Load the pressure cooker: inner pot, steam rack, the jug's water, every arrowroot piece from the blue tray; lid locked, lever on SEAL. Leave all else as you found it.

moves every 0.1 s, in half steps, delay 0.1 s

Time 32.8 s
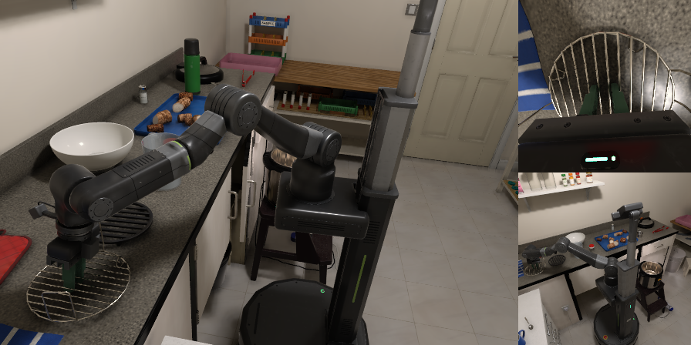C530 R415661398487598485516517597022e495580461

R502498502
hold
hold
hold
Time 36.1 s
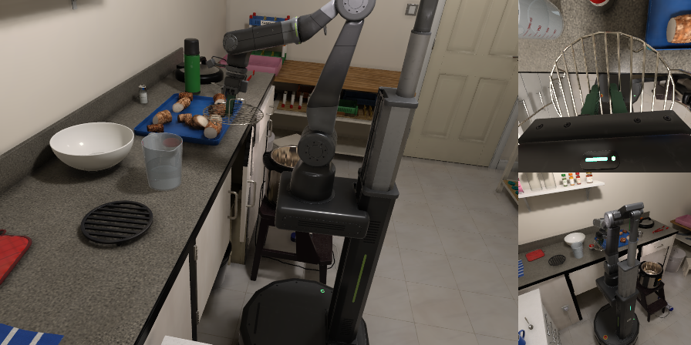C530 R489624560486598484510518598018e568524527

R567546618502498498500
R567548618
R567550618
R569550618
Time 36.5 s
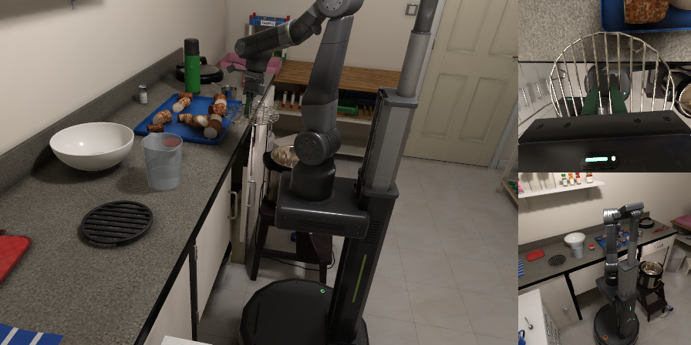C530 R504635585487598484510518598018e556524533

R569552618502498498500
R567556616
R567560614
R567562614
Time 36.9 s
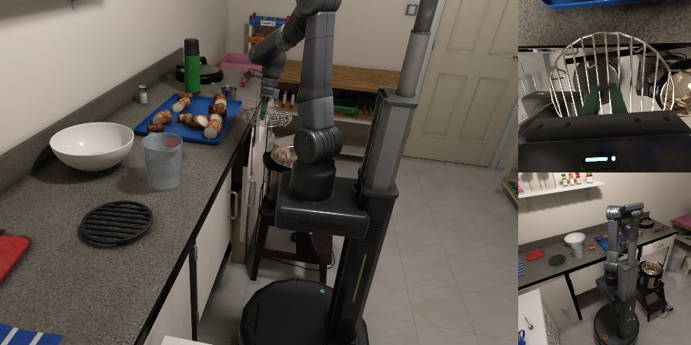C530 R519647610487598484509518598018e546527554

R567564612
R565566610502498498500
R567570608
R567574606
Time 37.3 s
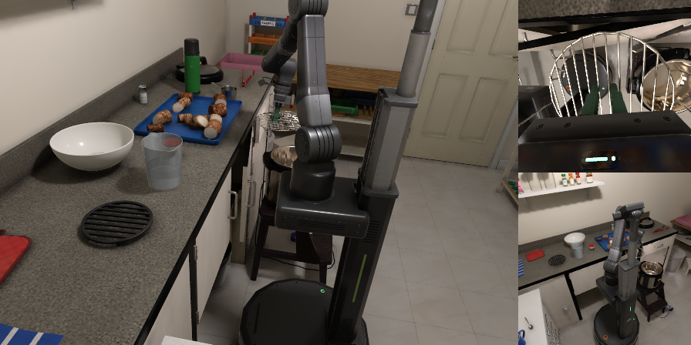C530 R533661634488598484508517598018e544537580

R564578602
R558584600
R552592598502498500500
R548598596
